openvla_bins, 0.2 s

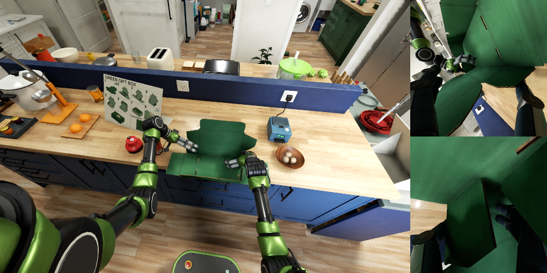R 144 119 914, -52 7 85, -74 47 -49, 60, tips 0 -39 145, 12 38 147, -12 38 147. L -68 60 880, 85 49 20, -25 4 97, 126, tips 0 75 146, 12 -74 147, -12 -73 147. Base. Head 8 50. Camera 1711, 0 -64 -77

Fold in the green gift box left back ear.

128 128 128 128 128 128 126 128 128 128 128 128 128 128 128 128 128 131 126 127 127 127 255 128 128 128 128 128 128 128 128 128 128 128 128 128 128
